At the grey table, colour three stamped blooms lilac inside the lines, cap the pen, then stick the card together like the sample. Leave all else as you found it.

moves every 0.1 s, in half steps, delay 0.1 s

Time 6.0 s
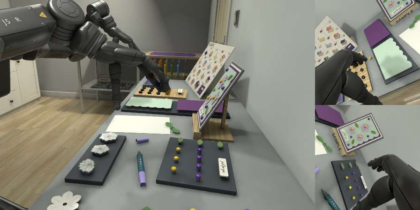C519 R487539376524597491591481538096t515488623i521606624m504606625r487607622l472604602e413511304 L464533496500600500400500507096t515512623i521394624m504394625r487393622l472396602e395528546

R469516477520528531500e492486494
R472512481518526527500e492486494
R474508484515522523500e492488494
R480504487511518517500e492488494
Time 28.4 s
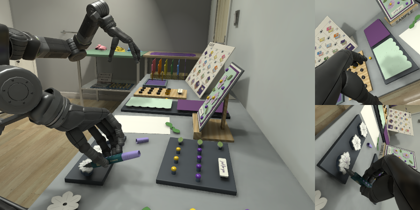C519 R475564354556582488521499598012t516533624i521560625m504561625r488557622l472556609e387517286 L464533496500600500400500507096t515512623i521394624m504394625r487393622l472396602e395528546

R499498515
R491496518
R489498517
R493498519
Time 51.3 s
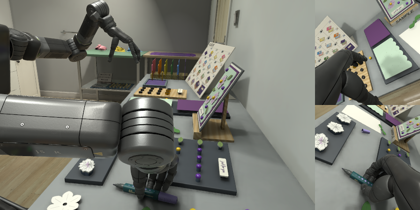C519 R494576345489599508525495597009t516537622i520562625m505561624r488561621l473559609e420524313 L464533496500600500400500507096t515512623i521394624m504394625r487393622l472396602e395528546

R494478499497502494500t501520492i500485494m500495498
R487462503494504490500t500513496i500489496m500497499r500499500
R476454508489506486500t499510497i500490497
R467450512489506478500i500491497m500498499
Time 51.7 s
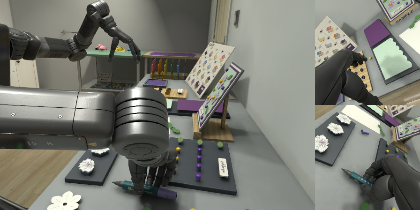C519 R492572345493600505526497596010t516536623i521561625m504561625r488561621l473559609e415519306 L464533496500600500400500507096t515512623i521394624m504394625r487393622l472396602e395528546

R459456519488504471500i500492497
R451464524488502467500t500511496i500493498m500499500
R448472531489500465500
R445474532490500463500t500514495i500491497m500497499l500499500e439478457
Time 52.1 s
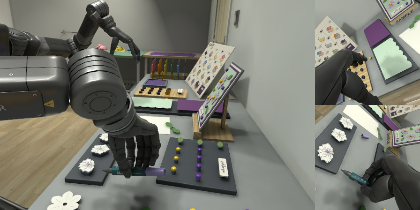C519 R485564349514599496529500596011t515536623i521561625m504562625r488561621l473559609e402514294 L464533496500600500400500507096t515512623i521394624m504394625r487393622l472396602e395528546

R445478532492500464500
R446480531491500466500
R458490525493500474500
R470498518496498482500t501515495i499490497m500496499
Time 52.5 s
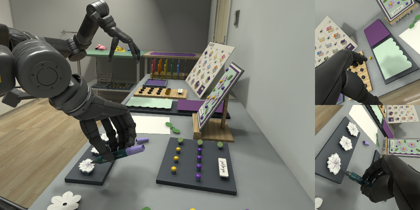C519 R475560355538592489529499596010t515536623i521561625m504561625r488561621l472559609e391511288 L464533496500600500400500507096t515512623i521394624m504394625r487393622l472396602e395528546

R484504510498498490500t500514495
R493506505m500497499
R497504501t500513496
hold
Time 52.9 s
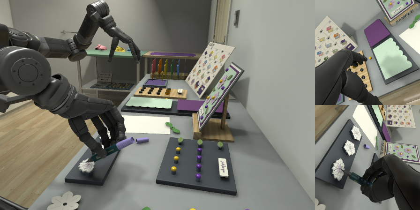C519 R473561356543589488529499596010t515536623i521561625m504561625r488561621l472559609e390512287 L464533496500600500400500507096t515512623i521394624m504394625r487393622l472396602e395528546

Rt500512496i500491497
hold
Rt500511496i500492497m500498499r500499500
R498498499m500498500
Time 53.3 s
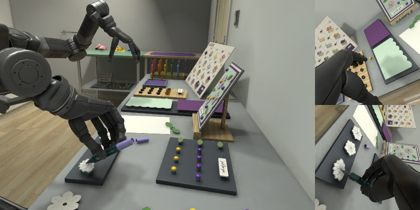C519 R473561356543589488529499596010t515535623i521561625m504561625r488561621l472559609e390512287 L464533496500600500400500507096t515512623i521394624m504394625r487393622l472396602e395528546

R498500499t500510497i499493498
R497502501
R499504502
R498506504
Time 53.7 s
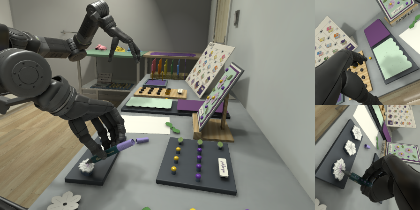C519 R473561356543589488529499596011t515535624i521561625m504561626r487561622l472559609e390512287 L464533496500600500400500507096t515512623i521394624m504394625r487393622l472396602e395528546

R498506504
R498506504t500509497
Ri500493498
Rt500508497i500494498m500499499
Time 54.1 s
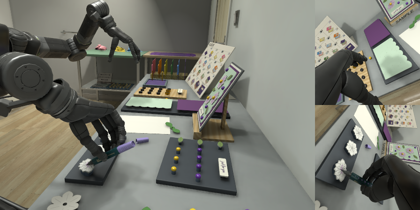C519 R473563357543589488528499596011t515535624i521561625m504561626r487561622l472559609e390513287 L464533496500600500400500507096t515512623i521394624m504394625r487393622l472396602e395528546

R498500499
hold
Rt501510497i500493498m500498499
R500498500t501512496i500492497
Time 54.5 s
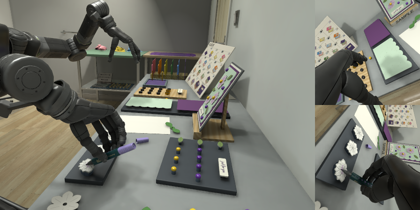C519 R473563357543589488528499596011t515535623i521561625m504561625r487561622l472559609e390513287 L464533496500600500400500507096t515512623i521394624m504394625r487393622l472396602e395528546

R500498504m500497499
R497498505498500499500t501513496
R494498503
R494498499i499492497
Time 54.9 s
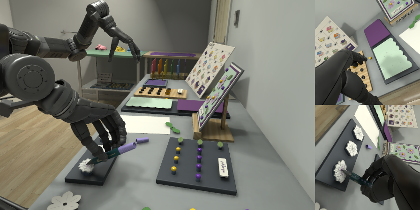C519 R473563358544589488528499596010t515535623i521561625m504561625r487561622l472559609e391513287 L464533496500600500400500507096t515512623i521394624m504394625r487393622l472396602e395528546

R497498494
R497498492
R499498493
R503498490
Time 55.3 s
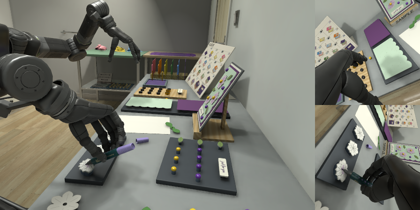C519 R473563357544589488528499596010t515536623i521561625m504561625r487561622l472559609e390513287 L464533496500600500400500507096t515512623i521394624m504394625r487393622l472396602e395528546

R506498485
R505498487
R502498496
R501496507
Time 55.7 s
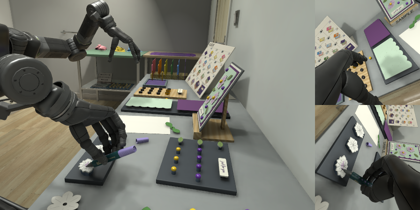C519 R474563355543589488529499596010t515536623i521561625m504561625r487561622l472559609e390513287 L464533496500600500400500507096t515512623i521394624m504394625r487393622l472396602e395528546

R498496512
R498498512
R497498510
R497498510
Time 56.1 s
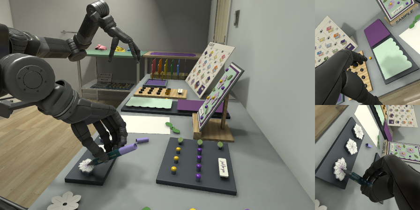C519 R474563357544589488528499596010t515536623i521561625m504561625r487561622l472559609e391513287 L464533496500600500400500507096t515512623i521394624m504394625r487393622l472396602e395528546

R496498512
R494498511
R489498508
R488498501
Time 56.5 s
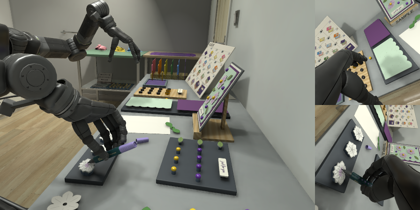C519 R473563359544589488528499596010t515536623i521561625m504561625r487561622l472559609e392513288 L464533496500600500400500507096t515512623i521394624m504394625r487393622l472396602e395528546

R492498489
R497498485
R498498486
R497498492
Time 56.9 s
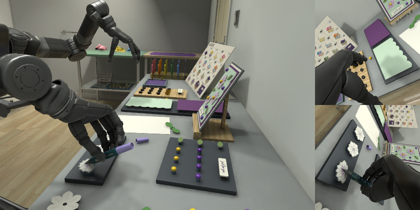C519 R472563357544589488528499596010t515536623i521561625m504561625r487561622l472559609e390513287 L464533496500600500400500507096t515512623i521394624m504394625r487393622l472396602e395528546

hold
R498498499
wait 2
R499498502
R500498504
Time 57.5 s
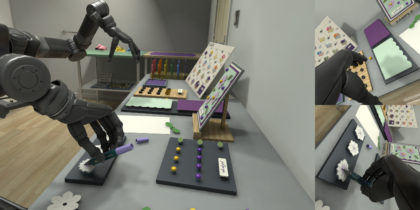C519 R472563357544589488528499596010t515536623i521561625m504561625r487561622l472559609e390513287 L464533496500600500400500507096t515512623i521394624m504394625r487393622l472396602e395528546

R500498500
R499498493
R501498489
R505498487e496494498
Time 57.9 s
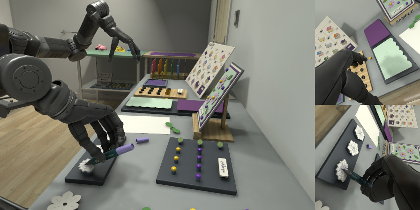C519 R472563356544589488528499596010t515536623i521561625m504561625r487561622l472559609e389514287 L464533496500600500400500507096t515512623i521394624m504394625r487393622l472396602e395528546

R506498485
R507496486
R511498492
R512498502
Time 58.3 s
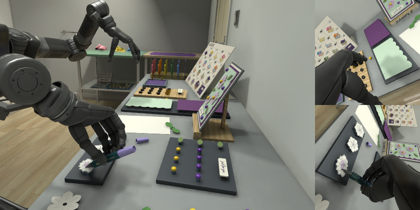C519 R474563354544589488529499596010t515536623i521561625m504561625r487561622l472559609e389513287 L464533496500600500400500507096t515512623i521394624m504394625r487393622l472396602e395528546

R503500511
R493498514
R490498515
R495498513
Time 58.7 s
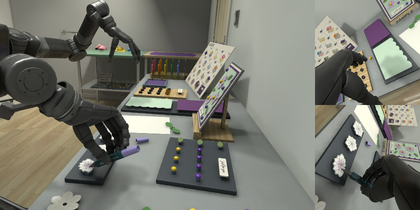C519 R475563356544589488529499596010t515536623i521561625m504561625r487561622l472559609e391513287 L464533496500600500400500507096t515512623i521394624m504394625r487393622l472396602e395528546

R498498512
R496498512
R494498512
R491498513
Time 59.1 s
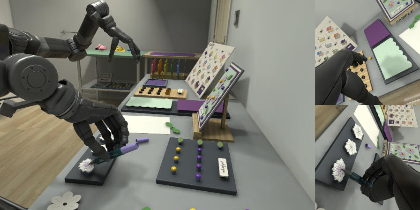C519 R474563358543589488529499596010t515536623i521561625m504561625r487561622l472559609e392513288 L464533496500600500400500507096t515512623i521394624m504394625r487393622l472396602e395528546

R487498507
R486498497
R489498487
R495498484
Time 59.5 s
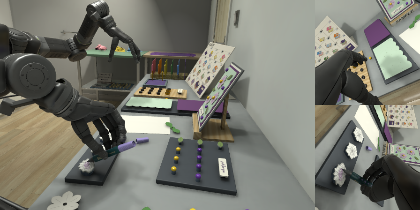C519 R472563359544589488529499596010t515536623i521561625m504561625r487561622l472559609e391513287 L464533496500600500400500507096t515512623i521394624m504394625r487393622l472396602e395528546

R498498483
R498498486
R500498487
R503498486
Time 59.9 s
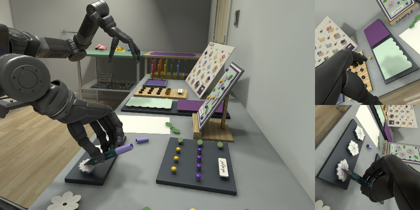C519 R472563356544589488528499596010t515536623i521561625m504561625r487561622l472559609e389513286 L464533496500600500400500507096t515512623i521394624m504394625r487393622l472396602e395528546

R507498486
R508498488
R511498492
R512498495
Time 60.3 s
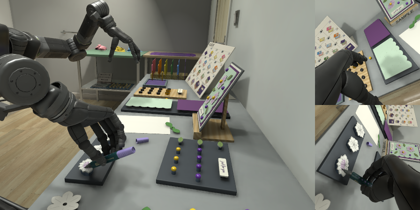C519 R474563354544589488528499596010t515536623i521561625m504561625r487561622l472559609e389513286 L464533496500600500400500507096t515512623i521394624m504394625r487393622l472396602e395528546

R510498498
R507496504
R502496510
R498498512
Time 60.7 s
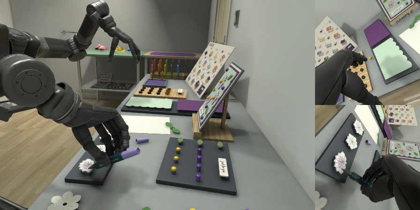C519 R476563354543589488529499596010t515536623i521561625m504561625r487561622l472559609e391513287 L464533496500600500400500507096t515512623i521394624m504394625r487393622l472396602e395528546

R493498514
R493498514e505492503
R494498512t500512496i500492498m501497499
R496498512
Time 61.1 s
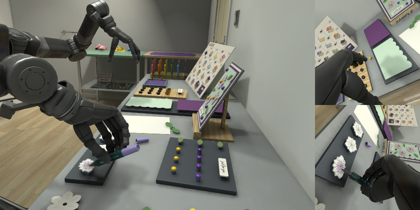C519 R475563357544589488528499596010t515536623i521561625m504561625r487561622l472559609e392512288 L464533496500600500400500507096t515512623i521394624m504394625r487393622l472396602e395528545

R497498514
R497498514
R492498512
R488498510
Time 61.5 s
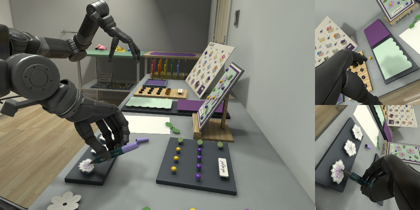C519 R474563360544589488528500596010t515536623i521561625m504561625r487562622l472559609e393512288 L464533496500600500400500507096t515512623i521394624m504394625r487393622l472396602e395528545

R486498506t500511496m500498499
R488498501
R490498493
R490498488r500499500
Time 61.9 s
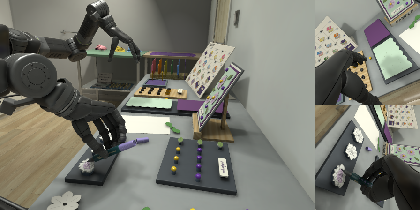C519 R473563360544589488529499596011t515536623i521561625m504562625r487562622l472559609e392512288 L464533496500600500400500507096t515512623i521394624m504394625r487393622l472396602e395528545

R491498486
R494498486
R497498487
R498498486
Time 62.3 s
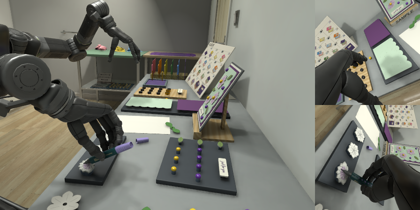C519 R471563357544589488528499596011t515536623i521561625m504562625r487562622l472559609e389513287 L464533496500600500400500507096t515512623i521394624m504394625r487393622l472396602e395528545

R500498487
R505498487
R506498489
R504498488
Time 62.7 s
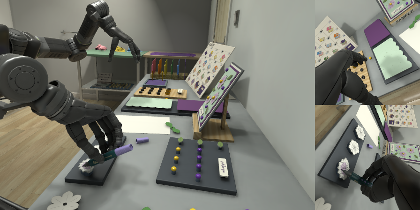C519 R472563355544589488528499596011t515536623i521561625m504562625r487562622l472559609e389513286 L464533496500600500400500507096t515512623i521394624m504394625r487393622l472396602e395528545

R504498488
R504498488
R504498493
Rt501512496m500497499r500498499
